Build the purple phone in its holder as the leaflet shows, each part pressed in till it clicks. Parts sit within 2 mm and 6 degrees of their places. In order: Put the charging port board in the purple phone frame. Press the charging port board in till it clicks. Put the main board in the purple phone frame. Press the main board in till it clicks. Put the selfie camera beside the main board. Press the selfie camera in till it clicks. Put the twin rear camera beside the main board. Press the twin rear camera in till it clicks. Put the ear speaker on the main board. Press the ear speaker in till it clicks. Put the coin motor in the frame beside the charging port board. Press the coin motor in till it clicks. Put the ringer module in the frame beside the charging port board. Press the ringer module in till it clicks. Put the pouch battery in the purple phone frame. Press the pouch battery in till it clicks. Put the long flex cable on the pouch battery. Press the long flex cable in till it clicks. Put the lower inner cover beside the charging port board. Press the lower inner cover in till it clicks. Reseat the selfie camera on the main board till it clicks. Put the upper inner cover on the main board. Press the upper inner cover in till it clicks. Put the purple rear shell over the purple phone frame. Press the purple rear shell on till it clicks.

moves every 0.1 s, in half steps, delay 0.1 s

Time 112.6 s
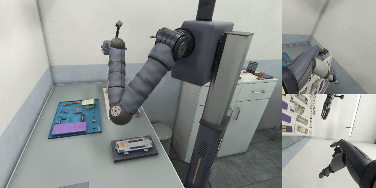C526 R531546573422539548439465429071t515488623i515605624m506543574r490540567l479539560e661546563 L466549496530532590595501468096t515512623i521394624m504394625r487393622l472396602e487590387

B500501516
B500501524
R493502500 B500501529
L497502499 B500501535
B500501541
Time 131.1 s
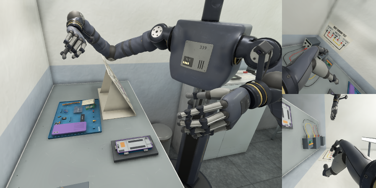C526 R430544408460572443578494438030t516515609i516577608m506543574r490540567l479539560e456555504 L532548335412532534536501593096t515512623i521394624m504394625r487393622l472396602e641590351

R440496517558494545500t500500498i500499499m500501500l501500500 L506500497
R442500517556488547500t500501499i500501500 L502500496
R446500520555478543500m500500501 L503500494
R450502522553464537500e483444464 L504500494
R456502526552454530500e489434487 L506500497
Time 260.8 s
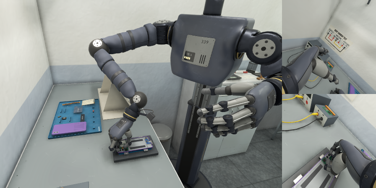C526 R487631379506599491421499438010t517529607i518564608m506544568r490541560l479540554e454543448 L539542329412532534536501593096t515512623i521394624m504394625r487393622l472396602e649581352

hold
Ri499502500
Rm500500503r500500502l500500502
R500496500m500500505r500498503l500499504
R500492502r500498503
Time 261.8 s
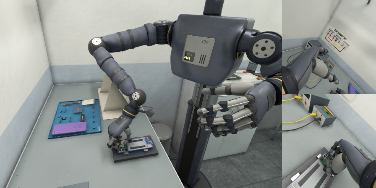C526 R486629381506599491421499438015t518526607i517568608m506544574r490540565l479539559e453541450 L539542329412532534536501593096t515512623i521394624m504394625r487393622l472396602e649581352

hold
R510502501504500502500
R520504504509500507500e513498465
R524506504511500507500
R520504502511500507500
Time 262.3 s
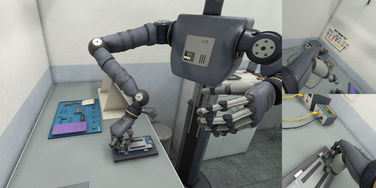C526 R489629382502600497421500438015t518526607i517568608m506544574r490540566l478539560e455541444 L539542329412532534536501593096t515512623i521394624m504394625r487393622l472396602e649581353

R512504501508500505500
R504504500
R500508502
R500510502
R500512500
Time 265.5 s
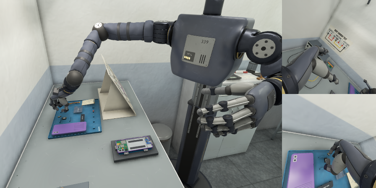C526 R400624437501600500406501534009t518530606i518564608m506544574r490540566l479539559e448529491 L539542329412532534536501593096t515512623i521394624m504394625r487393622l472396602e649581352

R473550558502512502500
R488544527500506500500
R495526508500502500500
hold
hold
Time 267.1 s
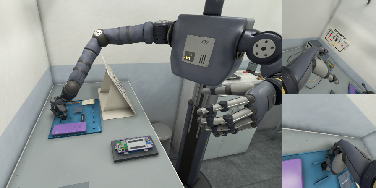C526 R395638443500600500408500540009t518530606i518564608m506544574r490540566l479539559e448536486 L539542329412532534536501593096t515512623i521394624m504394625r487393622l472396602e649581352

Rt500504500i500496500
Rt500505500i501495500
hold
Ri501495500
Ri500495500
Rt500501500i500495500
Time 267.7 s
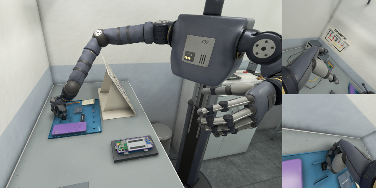C526 R395638443500600500408500540001t518535607i519558608m506544574r490540566l479539559e448536486 L539542329412532534536501593096t515512623i521394624m504394625r487393622l472396602e649581352

Rt500502500i500495500
Rt500503500i501495500
Rt500500499i500499499
Rt501502498i501498498m500500497r500500497l500501498
Rl501500497
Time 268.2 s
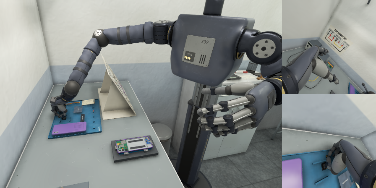C526 R395638443500600500408500540000t517535607i519555608m506544573r490540565l479539559e448536486 L539542329412532534536501593096t515512623i521394624m504394625r487393622l472396602e649581352

Rt500504499i500497499m500500497r500500497
Rm500500497r500501498l500500498
R500496500i500497499m500500497r500501498
R500492500l500501499
R500484500
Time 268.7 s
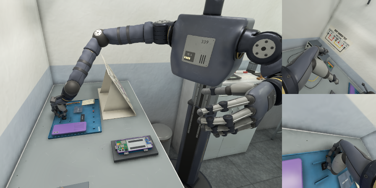C526 R395637443500600500408500540000t517535607i519555608m507544569r490541561l478540556e448536487 L539542329412532534536501593096t515512623i521394624m504394625r487393622l472396602e649581352

R500476500500498500500
R500472500
R500476500
R500488500
R500496500
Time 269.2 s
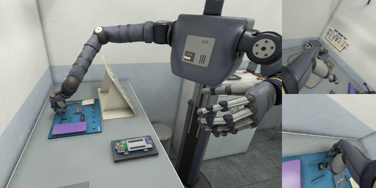C526 R395631443500600500408500539000t517535607i519555608m507544568r490541561l479540555e448533489 L539542329412532534536501593096t515512623i521394624m504394625r487393622l472396602e649581352

hold
hold
R506478497500504500500
R515456489500510500500
R543446472500524500500
R570448454500540500500
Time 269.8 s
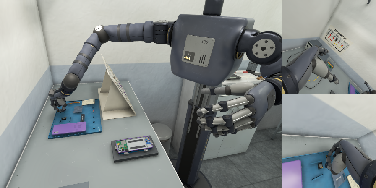C526 R399624441500600500412500547000t517535607i519555608m507544568r490541561l479540555e448530490 L538542329412532534536501593096t515512623i521394624m504394625r487393622l472396602e649581352

R589460439500558500500e491492439
R598478434502570498500e492502411
R596488432502576498500
R592494436500578498500t501504498i501496498r500500499l500500499
R587498441500578498500m500500499
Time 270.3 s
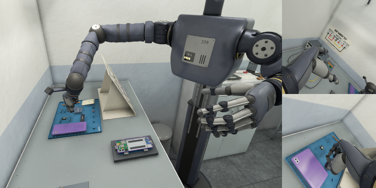C526 R422617425499600500451500587000t517535607i519555608m507544568r490541561l479540555e447532470 L539542329412532534536501593096t515512623i521394624m504394625r487393622l472396602e649581352

R585498445500578498500r500501498
R583500445500578500500m500500498l500500499
R581502445500578500500
R581502445500578498500
R581502445500578498500
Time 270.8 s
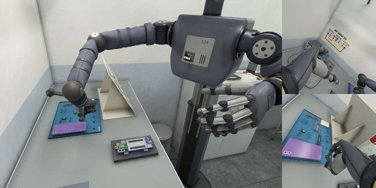C526 R444617410499600500522500598000t518535607i519555608m507544566r490542559l478540554e451540454 L539542329412532534536501593096t515512623i521394624m504394625r487393622l472396602e649581352

R583504443500578498500
R585506441498578500500
R592510438498578500500
R596516434498576498500e511520487
R594526434498566498500e515526483
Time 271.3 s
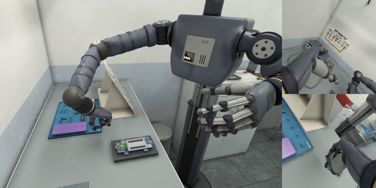C526 R471619392500600501585500552000t518535607i519555608m507544566r490542559l478540554e454546448 L539542329412532534536501593096t515512623i521394624m504394625r487393622l472396602e649581352

R585538441500554500500
R560546459498534500500
R530544478498518500500
R509530493
Rt500503498
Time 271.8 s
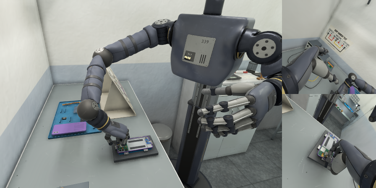C526 R484628382500600501597500525000t518535607i519555608m507544566r490542559l478540554e459554444 L539542329412532534536501593096t515512623i521394624m504394625r487393622l472396602e649581353

Rm500500501r500500501
Ri500497499l501500501
Rt501504498
R500506502
R500510504498502500500
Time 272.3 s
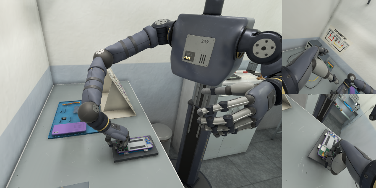C526 R484629382500600501597500526000t518535607i519555609m507544567r490542560l479540555e459554445 L539542329412532534536501593096t515512623i521394624m504394625r487393622l472396602e649581353

R500510502
R500506500
hold
hold
hold
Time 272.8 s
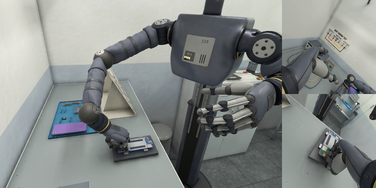C526 R484631383500600500597500525000t518535607i519555609m507544567r490542560l479540555e459555445 L539542329412532534536501593096t515512623i521394624m504394625r487393622l472396602e649581353

hold
Rt500502499m500500501
Rt500501500i500499500
Rt500499500i500501500m500500499
Rt500498500i500503500m500500499
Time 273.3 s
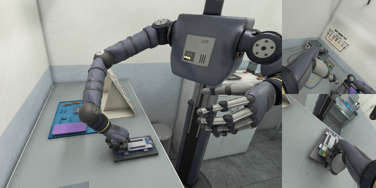C526 R484631383500600500597500525000t518535607i519555609m507543568r490542560l479540555e459555445 L539542329412532534536501593096t515512623i521394624m504394625r487393622l472396602e649581353

Rt500496500i499504500
Rt500497500i499507500m500500502r500500502l500500502
Rt500499500i500505499m500500505
Ri500503499
Rm500500504r500500502l500500502
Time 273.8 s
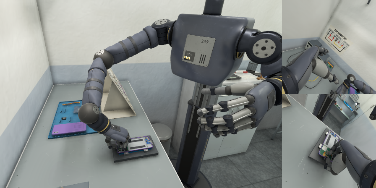C526 R484631383500600500597500525006t518532607i518562608m507543570r490542562l479540556e459555445 L539542329412532534536501593096t515512623i521394624m504394625r487393622l472396602e649581353

R500496500m500500503
R500490498r500500502l500500502
R501488492t500501500
R501490488r500499501
R501496490r500499501l500499501
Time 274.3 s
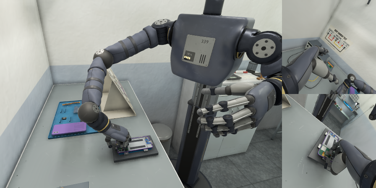C526 R484629382500600500597500525005t518532607i518562608m507543574r490542564l478540559e459554444 L539542329412532534536501593096t515512623i521394624m504394625r487393622l472396602e649581353

hold
R500500500r500499501l501499501
hold
R500500502500498500500t500496500i500503500
R498500500500484500500
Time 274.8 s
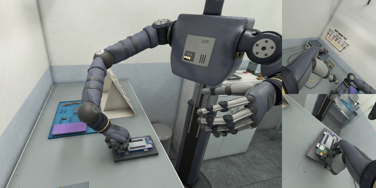C526 R484629381500600500597500525005t518533607i518562608m507543574r490540566l479539560e459554444 L539542329412532534536501593096t515512623i521394624m504394625r487393622l472396602e649581353

R496502500500468500500
R496502498500452500500
R496504498500440500500
R494504497500434502500
R494502499500434502500
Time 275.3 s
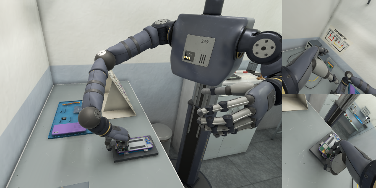C526 R483630380500600499575500566010t518529607i518565608m507543574r490540566l479539560e465553433 L539542329412532534536501593096t515512623i521394624m504394625r487393622l472396602e649581353

R496502500500446500500
R496502500502460500500
R496504500500480502500
R500508500500494500500
R500510500
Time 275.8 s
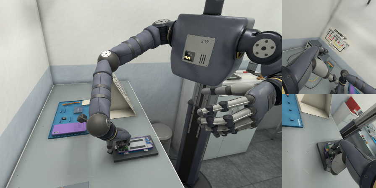C526 R482631380500600500551500586010t518529607i518565608m507543574r490540566l479539560e468552427 L539542329412532534536501593096t515512623i521394624m504394625r487393622l472396602e649581353

R500512500
R500514500i499500500
R500514500i499500501
hold
Ri499501503
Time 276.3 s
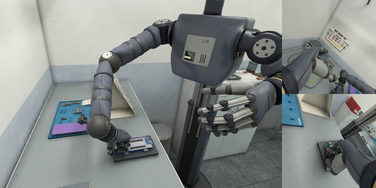C526 R482632381500600501551499586009t518529607i518564606m507543574r490540566l479539560e469553427 L539542329412532534536501593096t515512623i521394624m504394625r487393622l472396602e649581353

hold
Ri499501504
R498506498i499502504
R492486497
R482464498498502502500i499502504
R452448500490502505500i500500501
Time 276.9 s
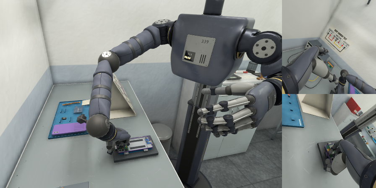C526 R479627380499600499551501586010t518529607i517566610m507543574r490540566l479539560e467550428 L539542329412532534536501593096t515512623i521394624m504394625r487393622l472396602e649581353

R421446503479504512500i500499498
R399458507468506523500
R391474513459506533500
R388486521459504539500
R391490531463504539500
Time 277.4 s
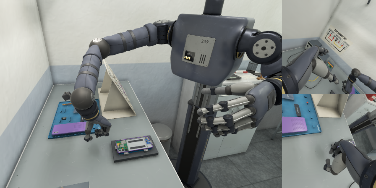C526 R450618382472590468548542577010t518529607i517565608m507543574r490540566l479539560e453540447 L538542329412532534536501593096t515512623i521394624m504394625r487393622l472396602e649581353

R399494550475506534500
R410496571488506525500
R428498588499506516500
R449502604507508509500
R474506612514510501500e494484574
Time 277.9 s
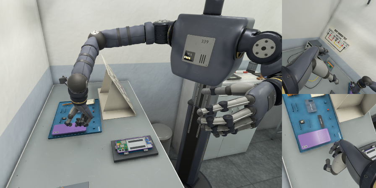C526 R430617402455582464544555571010t518529607i517565608m507543574r490540566l479539560e448536471 L538542329412532534536501593096t515512623i521394624m504394625r487393622l472396602e649581353

R492508616517512491500
R506508615522514478500
R516510614529516462500
R523514610530514452500
R525520608526512450500
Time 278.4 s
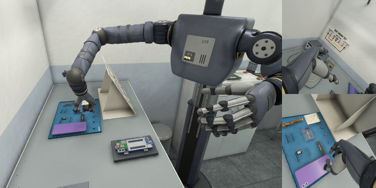C526 R433620434475596488563525574010t518529607i517565608m507543574r490540566l479539560e448534486 L539542329412532534536501593096t515512623i521394624m504394625r487393622l472396602e649581353

R527528603520510458500
R528536591513506467500
R523540562508504481500
R513538533
R505524512
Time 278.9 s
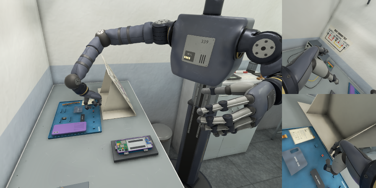C526 R440630455500600500570500571010t518529607i517565608m507543574r490540566l479539560e450538493 L539542329412532534536501593096t515512623i521394624m504394625r487393622l472396602e649581353

hold
hold
hold
R498506504500514500500
R493512507500528500500
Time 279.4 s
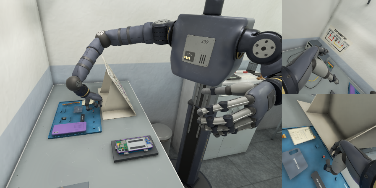C526 R440631456500600500573500568010t518529607i517565608m507543574r490540566l479539560e450539493 L539542329412532534536501593096t515512623i521394624m504394625r487393622l472396602e649581353

R491520509500534500500
R491524507500532500500
R496520506500520500500
R500510502
R502504498
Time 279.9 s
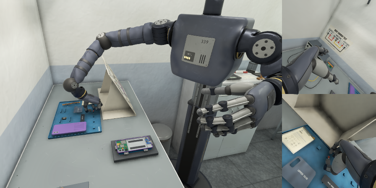C526 R438636457500600500586500551010t518529607i517565608m507543574r490540566l479539560e451541494 L538542329412532534536501593096t515512623i521394624m504394625r487393622l472396602e649581353

hold
R500500500
Re497494494
hold
hold
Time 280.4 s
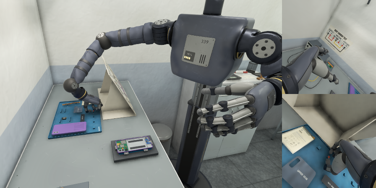C526 R438636457500600500586500551010t518529607i517565608m507543574r490540566l479539560e450541493 L539542329412532534536501593096t515512623i521394624m504394625r487393622l472396602e649581353

Rt500504500i501496500
Rt500505500i501495500
Ri501495500
Ri500495500
Ri500495500
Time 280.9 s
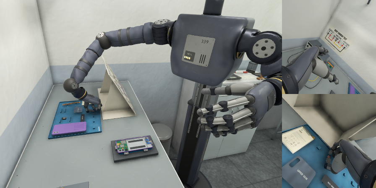C526 R438636457500600500586500551003t518533607i518559608m507543574r490540566l479539560e450541493 L539542329412532534536501593096t515512623i521394624m504394625r487393622l472396602e649581353

Rt499502499i500495500
Rt500503500i501495500m499500501
Rt500503500i501495500
Rt500500499i500498499
Rt500502498i500497497m500500497r500500497l500500498
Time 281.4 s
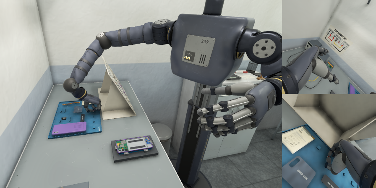C526 R438636457500600500586500551000t517535607i519555609m506543574r490540566l479539560e450540493 L539542329412532534536501593096t515512623i521394624m504394625r487393622l472396602e649581353

hold
Rt501504498i501496498m500500497l501500497
Rt501504499m500500497r500500497l501500497
R500498500m500500497
R500494500m500500497r500500497
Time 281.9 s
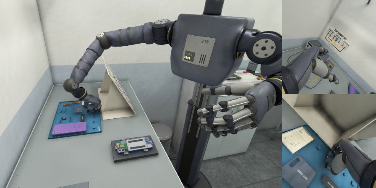C526 R438636457500600500586500551000t517534607i519554608m506543570r490540561l479539556e450540493 L539542329412532534536501593096t515512623i521394624m504394625r487393622l472396602e649581353

R500484500m500500497r500501498l500501499
R500474500
R500472502
R500476502m500501499r499501499l500501499
hold
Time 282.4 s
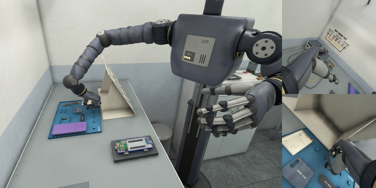C526 R438630457499600500586501551000t518534607i519554608m506544566r490541559l479540554e451538496 L539542329412532534536501593096t515512623i521394624m504394625r487393622l472396602e649581353

hold
R500500500
hold
R500496498
R499478494
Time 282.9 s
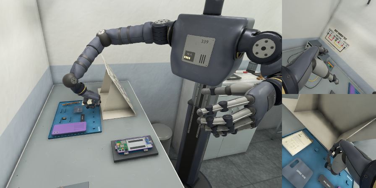C526 R438630457500600500586500551000t518534607i519554608m506544566r490542559l479541554e450538496 L539542329412532534536501593096t515512623i521394624m504394625r487393622l472396602e649581353

R497456484
R493436459497500506500
R492426433497500510500
R494426411494500518500
R497432399490500523500
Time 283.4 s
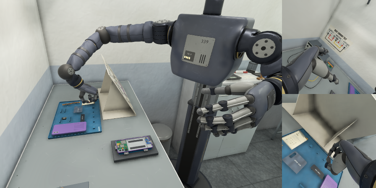C526 R436613443492600497586509551000t518534607i519554608m506544566r490542559l479541554e449532493 L539542329412532534536501593096t515512623i521394624m504394625r487393622l472396602e649581353

R505442394484500525500
R513450393480500526500
R527456392478500522500
R543464393479500514500e494486455
R564478403484500505500e494490447
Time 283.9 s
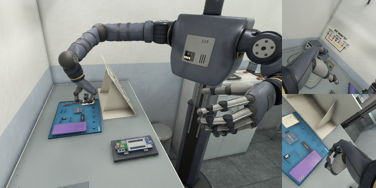C526 R443599411471593479581536546000t518534607i519554608m506544566r490542559l479541554e447528482 L539542329412532534536501593096t515512623i521394624m504394625r487393622l472396602e649581353

R586492415486500497500
R600506434489500493500
R608518455493498491500
R615528474499498486500
R616534484506498480500
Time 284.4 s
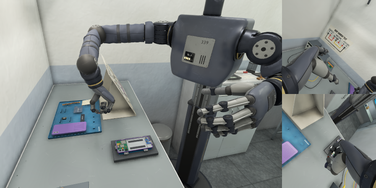C526 R469602397478594473583532545000t518534607i519554608m506544566r490542559l479541554e447532470 L539542329412532534536501593096t515512623i521394624m504394625r487393622l472396602e648581352

R613540492514496477500
R613546498522496478500
R610552503526496480500
R606556509526498482500
R599562512521500488500
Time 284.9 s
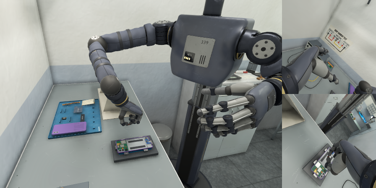C526 R500615397497600492586507551000t518534607i519554608m506544566r490542559l479541554e452543453 L539542329412532534536501593096t515512623i521394624m504394625r487393622l472396602e648581352

R587564511515500493500
R559558509508500497500
R532548507
R512526503
hold
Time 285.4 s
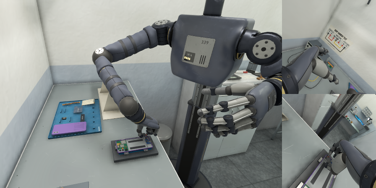C526 R514629400500600500586500551000t518534607i519554608m506544566r490542559l479541554e458553446 L539542329412532534536501593096t515512623i521394624m504394625r487393622l472396602e648581352

R498500500
hold
Rt501505498i500497499
R500504500
R500510500500498498500e502496496
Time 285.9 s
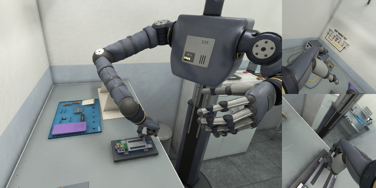C526 R514629400500600500586500551000t518535607i519554609m506544566r490542559l479541554e458553446 L539542329412532534536501593096t515512623i521394624m504394625r487393622l472396602e648581352

R500510500e504498494
R500506498
R500504500
hold
hold
